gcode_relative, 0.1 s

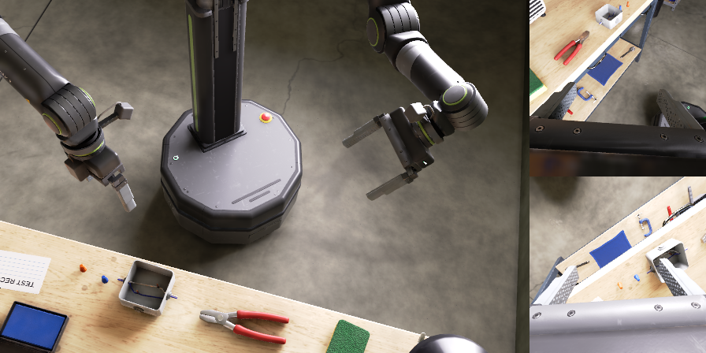R 382 -494 143, 21 6 -97, 93 31 22, 110. L 599 -73 208, -16 -77 -62, -97 23 -3, 110. Camera 948 -561 1117, -40 30 -87, 51 86 7

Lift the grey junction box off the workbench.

T1 G91 G1 X10.3 Y-7.1 Z-3.5 A4.6 B-0.4 C-6.0 S110.0
